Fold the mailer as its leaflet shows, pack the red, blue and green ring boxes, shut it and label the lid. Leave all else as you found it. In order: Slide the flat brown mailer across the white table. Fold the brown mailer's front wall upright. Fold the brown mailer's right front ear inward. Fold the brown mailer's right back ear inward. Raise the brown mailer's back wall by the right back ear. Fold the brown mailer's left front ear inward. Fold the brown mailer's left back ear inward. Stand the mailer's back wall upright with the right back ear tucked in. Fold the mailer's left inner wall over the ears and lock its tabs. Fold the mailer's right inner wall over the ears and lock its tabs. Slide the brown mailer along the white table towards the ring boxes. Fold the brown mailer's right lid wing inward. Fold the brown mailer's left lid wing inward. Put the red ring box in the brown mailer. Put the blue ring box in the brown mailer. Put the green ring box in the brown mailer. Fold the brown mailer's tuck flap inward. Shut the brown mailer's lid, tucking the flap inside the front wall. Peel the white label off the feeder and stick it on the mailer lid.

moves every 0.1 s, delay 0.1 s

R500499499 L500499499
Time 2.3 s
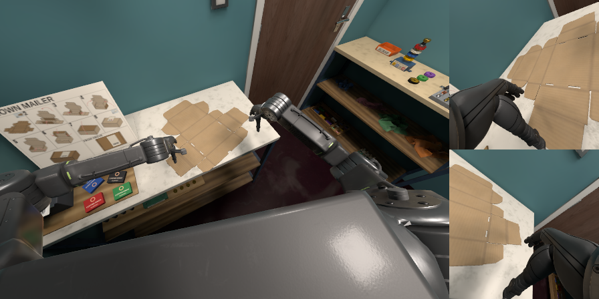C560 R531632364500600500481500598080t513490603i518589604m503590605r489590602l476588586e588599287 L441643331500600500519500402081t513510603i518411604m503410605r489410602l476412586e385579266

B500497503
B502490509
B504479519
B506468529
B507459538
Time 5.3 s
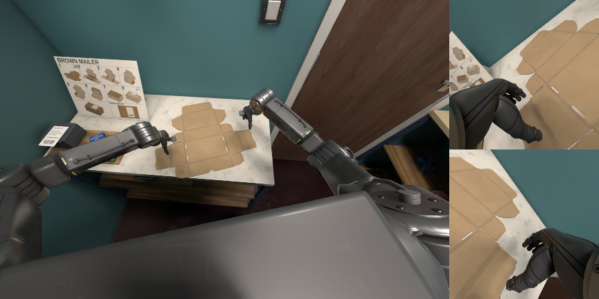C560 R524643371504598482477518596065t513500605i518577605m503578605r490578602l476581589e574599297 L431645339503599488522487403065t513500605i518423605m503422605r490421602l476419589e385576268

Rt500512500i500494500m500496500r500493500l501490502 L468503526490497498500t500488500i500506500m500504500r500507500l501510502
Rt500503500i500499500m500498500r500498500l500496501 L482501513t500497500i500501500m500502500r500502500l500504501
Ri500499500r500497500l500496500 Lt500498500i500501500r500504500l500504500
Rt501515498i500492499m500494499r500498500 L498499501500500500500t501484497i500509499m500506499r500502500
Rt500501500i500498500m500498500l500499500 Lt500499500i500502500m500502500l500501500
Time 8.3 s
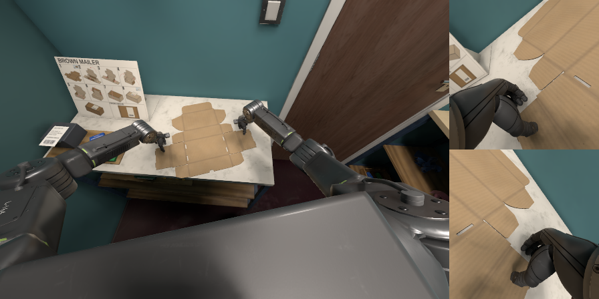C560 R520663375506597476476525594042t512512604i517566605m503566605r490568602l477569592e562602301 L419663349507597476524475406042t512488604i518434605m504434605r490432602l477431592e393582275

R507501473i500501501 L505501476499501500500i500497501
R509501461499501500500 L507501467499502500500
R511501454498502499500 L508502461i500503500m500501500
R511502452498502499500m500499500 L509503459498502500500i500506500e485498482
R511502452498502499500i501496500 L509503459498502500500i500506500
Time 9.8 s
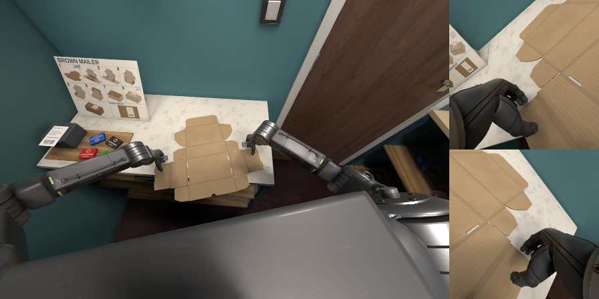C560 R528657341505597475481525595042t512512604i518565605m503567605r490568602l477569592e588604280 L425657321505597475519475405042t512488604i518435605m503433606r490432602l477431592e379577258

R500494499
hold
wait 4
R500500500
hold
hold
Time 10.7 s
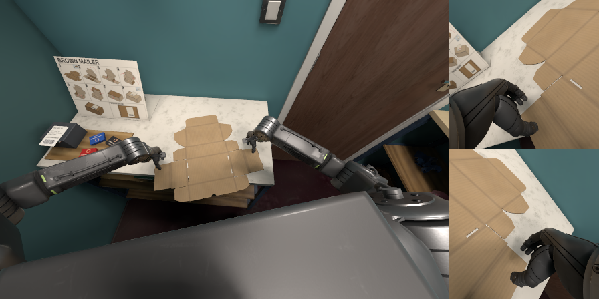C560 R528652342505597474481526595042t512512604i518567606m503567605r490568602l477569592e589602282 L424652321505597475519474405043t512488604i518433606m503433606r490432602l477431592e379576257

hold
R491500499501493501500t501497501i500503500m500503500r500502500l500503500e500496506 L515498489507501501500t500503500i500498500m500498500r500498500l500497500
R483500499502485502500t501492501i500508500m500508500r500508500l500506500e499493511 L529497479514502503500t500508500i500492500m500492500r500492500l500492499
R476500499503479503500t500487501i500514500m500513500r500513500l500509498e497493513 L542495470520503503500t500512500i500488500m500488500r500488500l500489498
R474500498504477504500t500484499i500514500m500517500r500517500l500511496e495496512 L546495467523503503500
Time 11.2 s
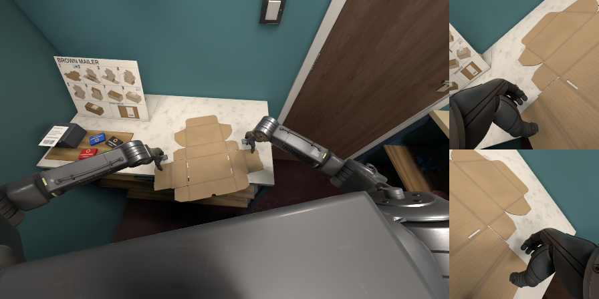C560 R525652342505597475475525594048t513509605i518570606m503570605r490570602l477572592e589601284 L427652319503598480519480404048t512491605i518431606m503431606r490430602l477427592e378577256

R472500498503476504500t500485498i500513499m500515500r500515500l500510496e492499510 L548494466524503503500
R472501498503476504500 L549495465524503503500
R472500499503476504500i500505499 L549494465524503503500e518533494
R472501499503476505500l499505497 L550495464524504502500e523543483
R472500499503475505500e486503508 L550496464524504502500e531556460
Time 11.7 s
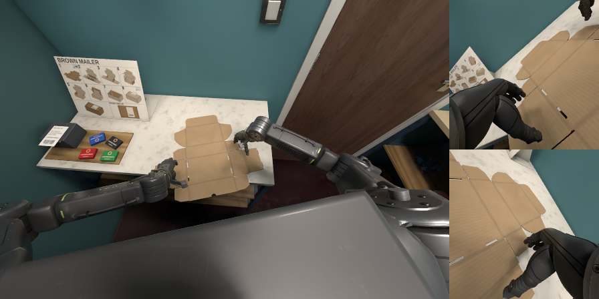C560 R515653342508598481446520582080t513490603i518588605m503589606r489589603l477584588e586600288 L445650307498599511515511402067t512501604i518421606m503421606r490420602l477421590e382587251

R473501499503475505500 L548498463524503502500e537561443
R473500499503475504500 L545502463524502503500e541556438
R472500499504476504500 L542506463524501504500e543546442
R472500499503476504500 L540511464524500504500e544538446
R472501499503476504500 L540514465524500503500e545531449
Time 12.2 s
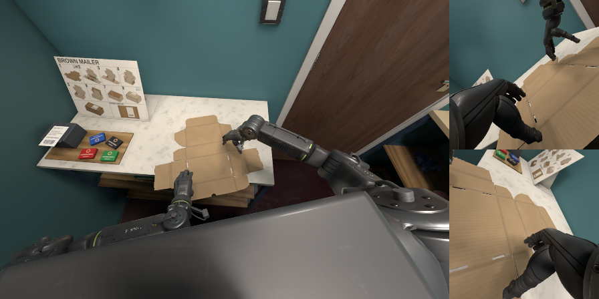C560 R504653342508599488421513559080t513490603i518588605m503589606r489590603l477585587e580601292 L463650295496591542510542410068t512501604i518421606m503421606r490420602l477421590e395608234

R473501499503476504500 L539517465524500503500e546526451
R472500499503476505500 L537517467523501502500e545520456
R472500499503476505500 L528513474517501502500e534513469
R472500499503476504500 L516508484510501501500
R472501499503476504500
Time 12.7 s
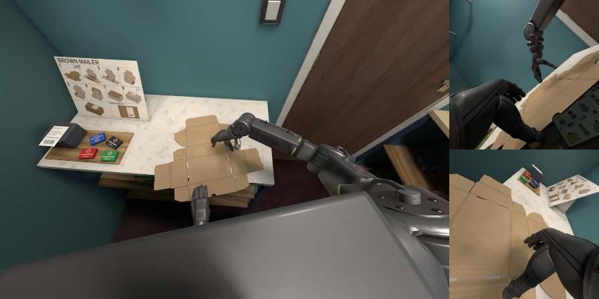C560 R493654342505600494405506531080t513490603i518588605m503589606r489590603l477585587e573601297 L477655284492573567508568427068t512501604i518421606m503421606r490420602l477421590e412618216

R472501499503476504500 L501501498
R473501499503475504500
R474500498503476504500
R481499498503483503500
hold
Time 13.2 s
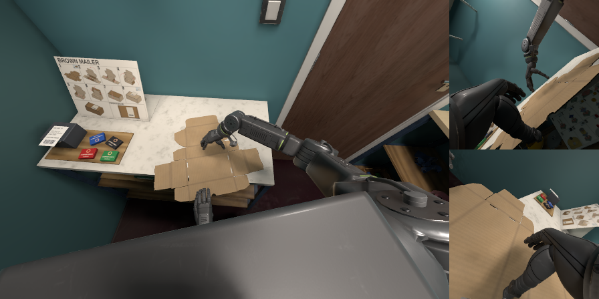C560 R482655342501600499400501498080t513490603i518588605m503589606r489590603l477586587e563600301 L479656282493571570508570429068t512501604i518421606m503421606r490420602l477421590e414619214

R496499499
hold
hold
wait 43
R494515504503499501500 L499506506e504501498
R488528508505499501500 L498512512e508502496
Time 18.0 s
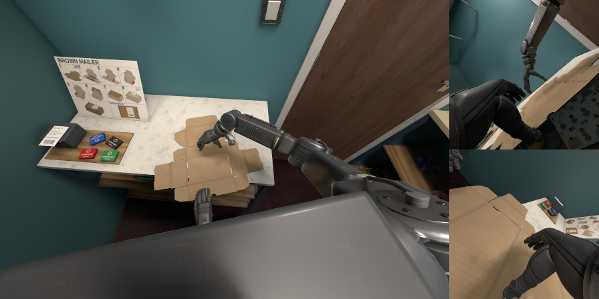C560 R479654342499600500401499490080t513490603i518588605m503589606r489590603l476587586e560600302 L479656282493571570507570429068t512501604i518421606m503421606r490420602l477421590e414619214

R488535508 L497518517e511504494
R492530505503499501500 L495519519e513504495
R497519501 L494516523500499500500e512504497
L494509526e511503499
Rm499502500 L495494525499500500500e505502499
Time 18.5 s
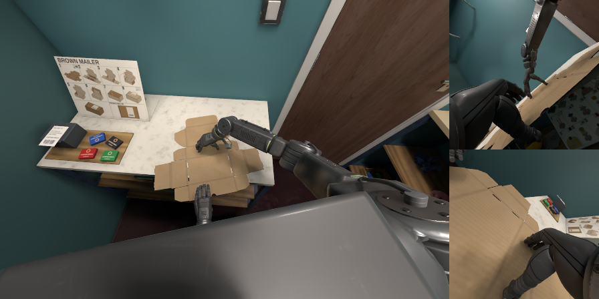C560 R476664345498600504401498489080t513490603i518588605m504588605r489590603l476587586e554602301 L478661288492571570508571430068t512501604i518421606m503421606r490420602l477421590e418620213

R500507499 L495477521497500500500
L496459517496500499500
Rm500503501 L497447515495500499500
L496441518494500499500
L495439522493500499500t501496501e495500509
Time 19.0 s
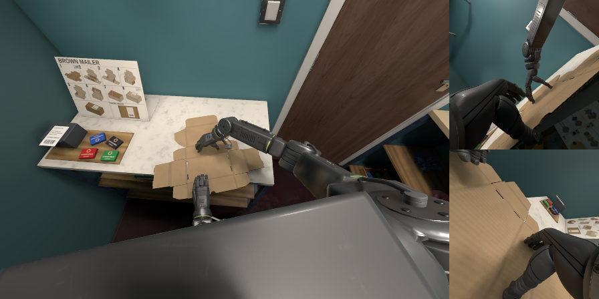C560 R475664346497600505401497488080t512489603i518588605m503588604r489590603l476587586e553603302 L476653297492574567508568427071t512504604i518421606m503421606r490420602l477421590e418620212

Rt501501500m501504501 L494441529493500499500t501495501e499503519
Rt502501500 L493443534493500500500t501494501e502505528
Rm501505501 L492448541493500500500e512508531
Rt502502501 L492454542493501500500t500494501e518509531
Rt502503501 L494467533495501499500e517508523
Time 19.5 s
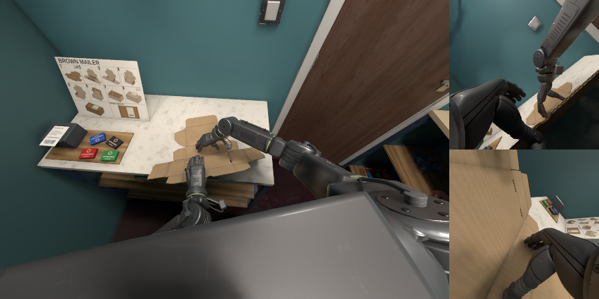C560 R475664346496600505401497488080t512489602i518588605m503588605r489590603l476587586e553603302 L474631308493580559509560420069t513502604i518421606m503421606r490420602l477421590e418621219

Rm500506501 Lt500495501e511504514
Rt502504501m500506500
Rt502504501
R500508498 Lt501497500
hold
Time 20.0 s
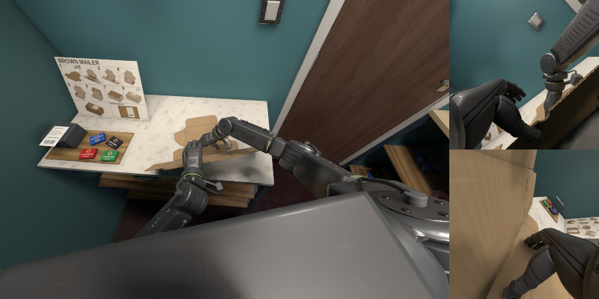C560 R475664346496600505401497488080t513490603i518588605m504589606r489590603l476587586e553603302 L472623316494583556509556418066t512499605i518421606m503421606r490420602l477421590e422622225

Rt502503500 Lt501498500
Rm500505499
L499503497501500500500
L501515484506499501500t500499500
L504529470510499501500
L506542461510499501500e492492458
R500503497 L507550461t500499500
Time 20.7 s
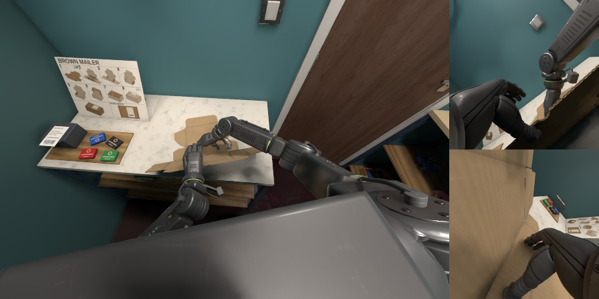C560 R475664346497600505401498488080t513490602i518588605m504591605r489590603l476587586e553602302 L473626312493580560509560421066t513500605i518421606m503421606r490420602l477421590e421622219

R504487497m499503501 L506555467
R510471494498499499500 L505559473500501500500t500501500
R525464488494498499500t501501501m500499501 L504562480
R540469480490496498500t499498501m500496500 L503559485
R551479475486494498500t498497500 L503542491
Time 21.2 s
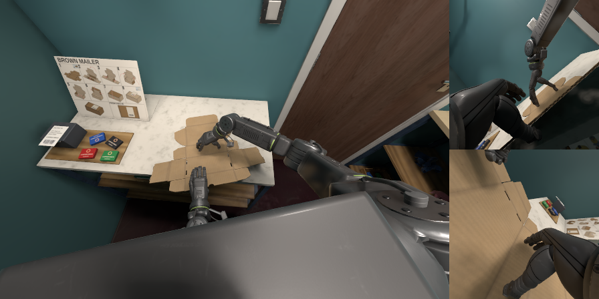C560 R478658344498600504401499488080t514493603i518588605m503594606r489590603l476587586e559601302 L475647299492576564509565424067t513500605i518421606m503421606r490420602l477421590e421619208

R553490473485493498500 L501524495
R542505476488494498500m500499500
R529518481492496499500t500499500
R515527486
R507530490
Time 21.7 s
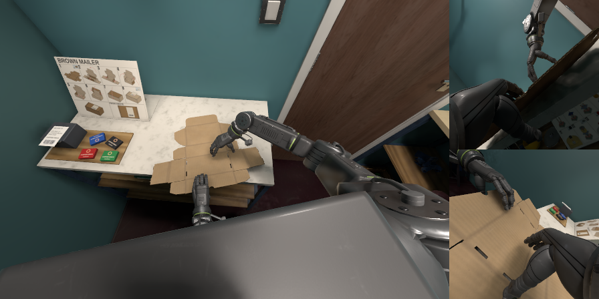C560 R495655334501599488402498481080t513490603i518588605m503590605r490590603l476587586e571600299 L475658298492577564509564424067t513500605i518421606m503421606r490420602l477421590e421620208

R503528494
R501523497
R500516498
hold
hold
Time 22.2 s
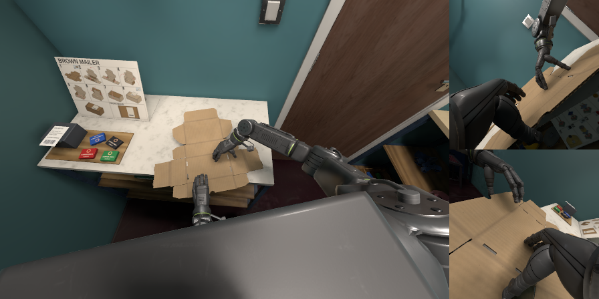C560 R497664333499599486402496480080t513489603i518588605m503590604r490590603l476587586e570603297 L475658298492577564508564424070t513503604i518421606m503421606r490420602l477421590e421620209

Lt500496501
Rm500499502 Lt500495501
Rt499502501 L500499501t500494501
L499497503499500499500t500493501
L497489509494500499500t500492501e495500504
Rt498502501m499499503 L494479516489501499500
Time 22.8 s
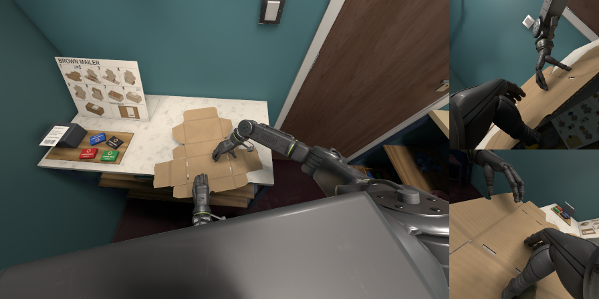C560 R497664333498599487402496480080t513488603i518588605m504590604r490590603l476587586e570603297 L475658298493577564509564424071t513504604i518421606m503421606r490420602l477421590e421620209

L492473524486501499500t500492501
Rt498503501 L491472529484501498500t500491501
L490476534485501498500t500491501
L487482537485501498500t500491501
Rm501499502 L485491540486501499500
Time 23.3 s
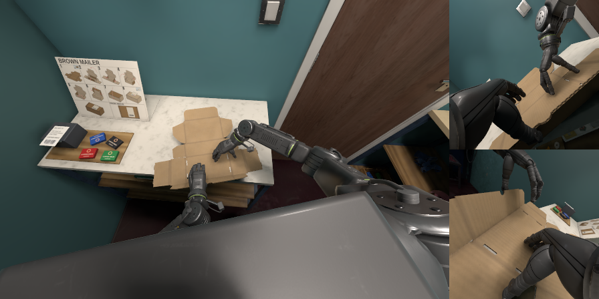C560 R496664333498599487402495481080t513489603i518588605m502590605r490590603l476587586e570603297 L473650306495586550509550414069t513502604i518421606m503421606r490420602l477421590e420621214

Rm501498502 L484498542487501499500t498491501
R501510498499499496500m502498502 L484507542487500499500e496500542
L484515540487500499500t496490501
Rt497501500m503497502 L486523537489500499500
L489526531491500499500t495492501
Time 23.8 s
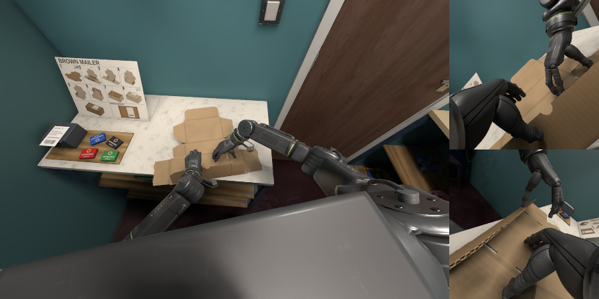C560 R496664333498599487402496481080t514490604i518588605m502591605r490590603l476587586e570603297 L467651321497595532510532406067t515500605i518421606m503421606r490420602l477421590e419622229

L493521521
Rt496501500m503496502
Lt495487501
Rm505495502 L495512506t495485501
Lt495483501
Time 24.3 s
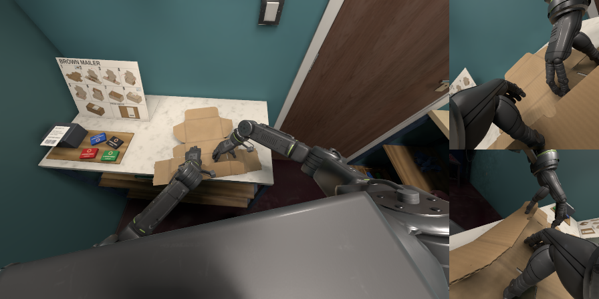C560 R496664334498599487402496481080t512490603i518588605m503592605r490590603l476587586e569603298 L466655327498597524510524404073t514506604i518421606m503421606r490420602l477421590e419621237

Rt499500500m503494502 L495511506502500501500t495482501
Lt495482501
Rm501493502 L495511506t495481501
Rt500503501i500497501m500492501r500497500l500497502 L496509502501500501500t497486501i500502499m500502499r500503500l500503501
Rt501509502i500491501m498488501r500492500l500493504 L502501490496501500500t499485501i500507500m500508500r500509500l500509502
Rt501512502i500488501m498486501r500489500l500490505 L509493476489502500500t499484501i500511500m500512500r500512500l500505501
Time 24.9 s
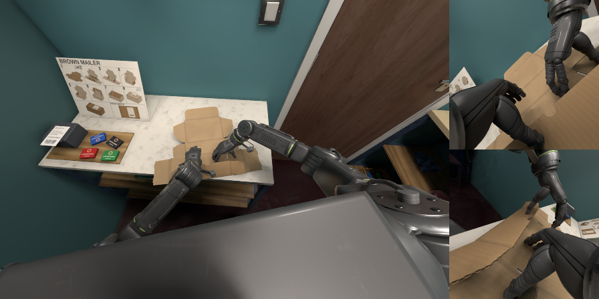C560 R496664334498599487402496481080t511489603i518588605m505592605r490590603l476587587e569603298 L466655327498597523510523403072t514505604i518421606m503421606r490420602l477421590e419621238

Rt501512501i500490499m498485501r500489500l501490504 L518490467484503499500t499494501i500501500m500501500r500506500l499502500
Rt500516501i500491499m498485501r500488500l501490502 L523493464481505499500t500492501i500503500m500500499r500503500l499500499
Rt500518502i500491500m498485502r500487500l500495501 L522503468480508499500t501495500l499500499
Rt499516501i500494500m498485501r500487500l500497500 L515515474481510500500t501492500i500505500m500503500r500504500l499502499e514505495
Rt499515500i500496500m499485501r500495500l499501499 L507524482484511500500t500493499i500505500m500503500e510504493
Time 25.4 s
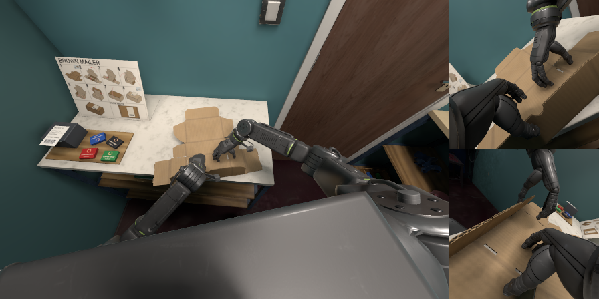C560 R497664333501599487402498480071t514495604i518571605m505586604r490577602l478570593e570603297 L473652315500600504506503400052t512492605i518429606m503427605r490430602l478432593e422622236

R503506499r499495500l499502498 L502530488488509500500t500492499i500506499m500505500r500504500l500502498
R507488500t499514500m499486501 L499529494493506500500t500491499i500507500m500506500r500505500l500503499
R511469502500503499500t500508500m499486501e521486503 L499527497t500502500i500499500m500502500r500498500l500497499
R515458508502509499500t500506500m499488501l500500499 L499518498t500505500r500497500
R517456513504516498500t501510500i500495500m499500500 Lt500507500l500496500
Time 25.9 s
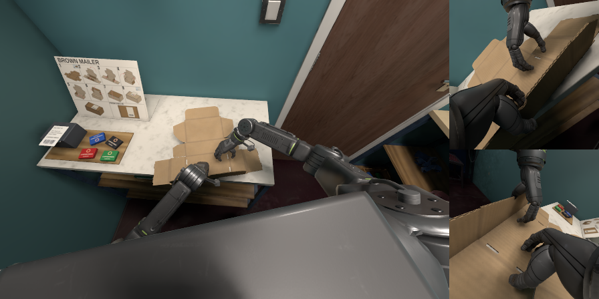C560 R498661333501599486402499480049t512509604i518568605m504572605r489568602l477570592e572601297 L474662309500599488495488401035t513483604i518437605m503434605r490436602l477434592e425623233

R518464518505521498500t502525496i500487499m500498500 Lt500505501i500495501
R518471521505523497500t500506500i500497500m500497500 Lt500503500i500495501m500499501
R517475523505524497500t499494500i500504500m500497500 Li501495501
R517477523506524497500t499486502m500499500 Li501494501
R517477522506524497500i500505500 Li501493501
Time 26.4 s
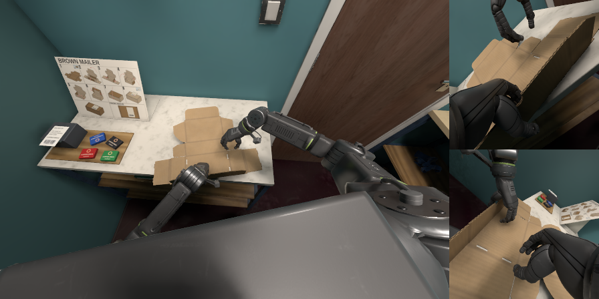C560 R505647340502600492400502506031t513520604i518562605m503567605r489568602l477569591e583595297 L474663309500599490495490401044t513491604i517436605m503433604r490432602l477430592e424623233

R515479520506522497500 Lt499499500
R511484515504516498500t500499500 Li501492501m500499502
Lt499498501i501491501
hold
Lt500498500i502490501m500499502
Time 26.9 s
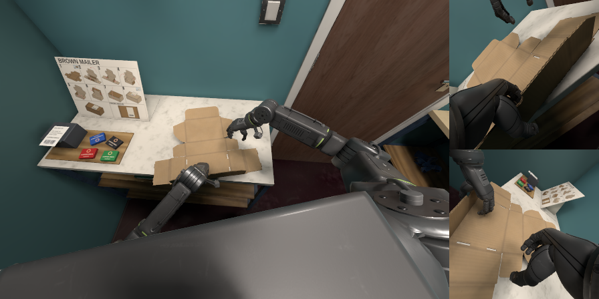C560 R510640347504600498405504531043t513511605i518567605m503567605r489568602l477569591e588592296 L474663309500599490495490401044t512490604i517436605m503433605r490432602l477430592e424623233

R500500500 Li502489501
hold
hold
Lt501499500i501489500
R499501500 Lm501498501
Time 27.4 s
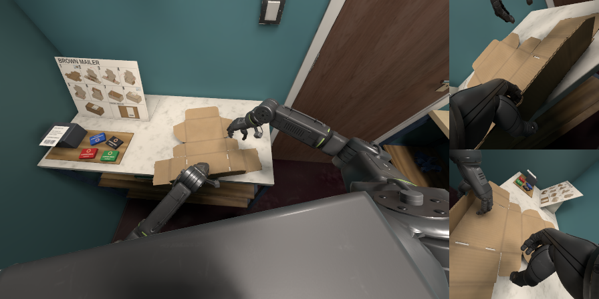C560 R511639348504600498406504533043t513512604i518567605m503567605r489568602l477569591e588592296 L474663309500600490495490401042t512488604i518434605m503433605r490432602l477430592e424623233

Lt501500500
Li501489500
L500508499i501489500
Li501488500m500499502
hold
Lt499500500
hold
R498501508499505499500
R496501520499513498500
R493501531498520497500
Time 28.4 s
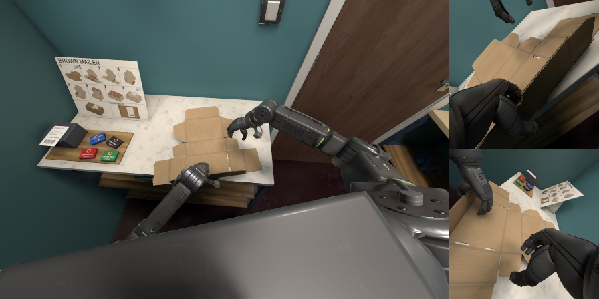C560 R510640348504600498406504533043t513512604i518567605m503567605r489568602l477569591e588592296 L474663309500600490495490401043t512488604i518433605m503433605r490432602l477430592e424623233

R492501538498525497500
R490501541498526497500
R490501541498527497500 Li500489500m501498501
R489501542498527497500
R489501542498527497500
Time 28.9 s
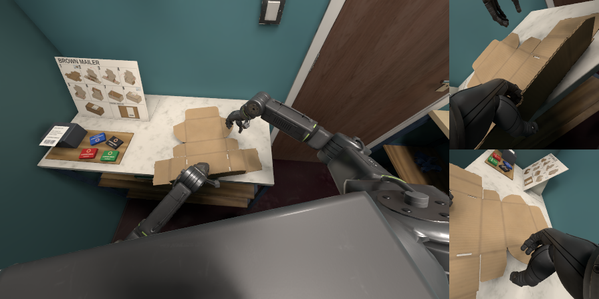C560 R507640361507600493420510560043t513512604i518567605m503567605r489568602l477569591e578593302 L474663309500600490494490401043t512488604i518433605m503433605r490432602l477430592e424623233

R489502542498527497500
R489502542498527497500 Li500490500
R488502542499527497500 Lm501498501
R488502543499527497500 Lt501500500
R489509537498523497500
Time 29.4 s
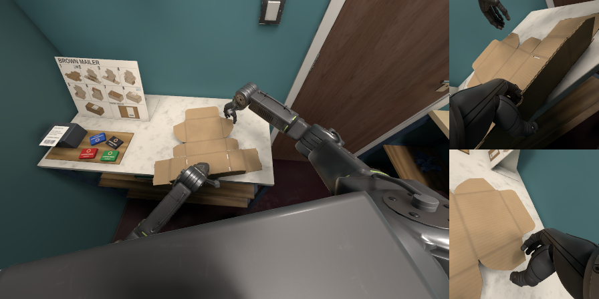C560 R504641376507599487444515582043t513512604i518567605m503567605r489568602l477569591e563592309 L475663309500600490494490401044t512488604i518432605m503433605r490432602l477430592e425623233

R490521528498518497500
R493534516498511497500 Lm501497501
R495543507498506498500
R498541496
R499532487499501499500
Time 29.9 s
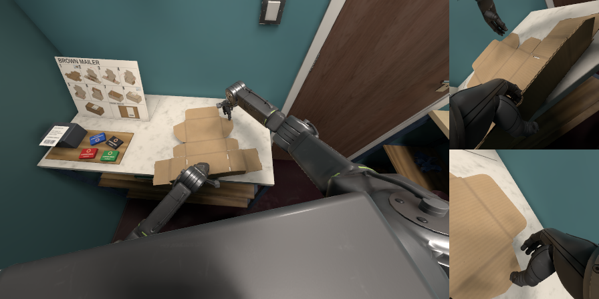C560 R500649388506598481468520593043t513511604i518567605m503567605r489568602l477569591e545589313 L475663309500600490494490401044t513489604i518432605m504433605r490432602l477430592e425623233

R500514482 Lt499500500
R501494481 Li499491501m500497502
R503474479501500500500e536506495
R503459476503500501500
R505452468505497502500
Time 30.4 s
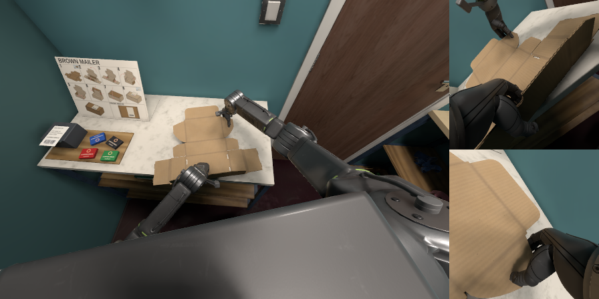C560 R500653382507598481470520593044t513511604i518569605m503567605r489568602l477569591e549593310 L475663309500600490494490401044t512489604i518433606m503433606r490432602l477430592e425623233

R506450461508493503500i500497500
R507455457509488505500i500496500 Lm500497501
R507463457509483506500i500496501 Li500490499
R507472460508479507500i500496501 Lm501497500
R507478462508477508500
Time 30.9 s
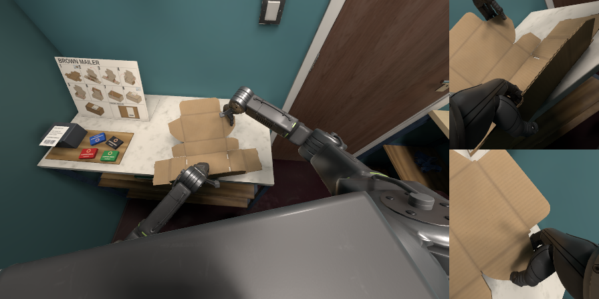C560 R502636369504600492460508591043t513512604i517568605m503567605r489568602l477569591e569595305 L475663309500600490494490401044t512489604i517433606m503433606r490432602l477430592e424623233

R507483464507476509500i501497500
R507489464506475509500
R507493465504474509500 Lt501500500i501491500m500497501
R507497465504474508500
R507499465504474508500 Li501492500
